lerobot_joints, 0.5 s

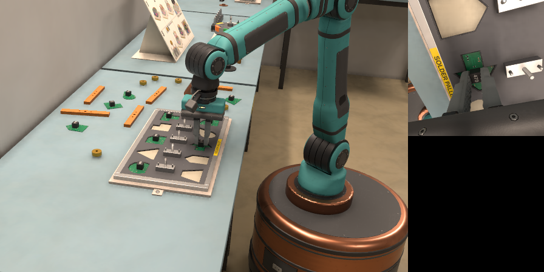R joints -46 7 100 0 74 142, 515 474 35, 0 0 -100, 100 -9 0, 15. Camera 462 1683 647, 4 -90 -44, -100 -7 6
{"j1.pos": -46.2, "j2.pos": 6.9, "j3.pos": 99.7, "j4.pos": 0.0, "j5.pos": 73.6, "j6.pos": 141.5, "grip.pos": 14}

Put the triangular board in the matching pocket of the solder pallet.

{"j1.pos": -46.0, "j2.pos": 6.5, "j3.pos": 99.4, "j4.pos": 0.2, "j5.pos": 73.9, "j6.pos": 141.3, "grip.pos": 31}
